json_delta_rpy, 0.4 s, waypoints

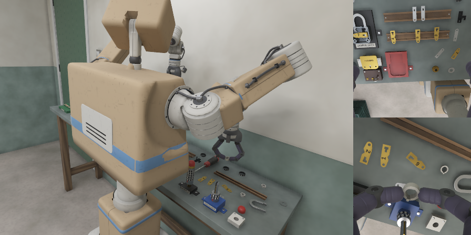R 339 -199 140, 11 -1 -99, 36 -93 5, 15, tips 0 -17 129, 0 14 130. L 400 205 327, 0 0 -100, 0 -100 0, 126, tips 0 75 146, 0 -74 147. Base. Camera -384 -569 569, 69 65 -32, 70 -71 7

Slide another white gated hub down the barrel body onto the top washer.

{"right": {"position": {"x": 1.4, "y": 1.4, "z": 0.0}, "rotation": {"roll": 0.0, "pitch": -0.5, "yaw": -0.3}, "grip": 0.00, "thumb": {"thumb_x": 0.0, "thumb_y": 2.7, "thumb_z": -1.1}, "index": {"index_x": 0.0, "index_y": -3.4, "index_z": -1.4}}, "left": {"position": {"x": 4.3, "y": 1.4, "z": -2.0}}, "base": {"forward": -10.1, "left": -3.2, "turn_left": 0.0}}
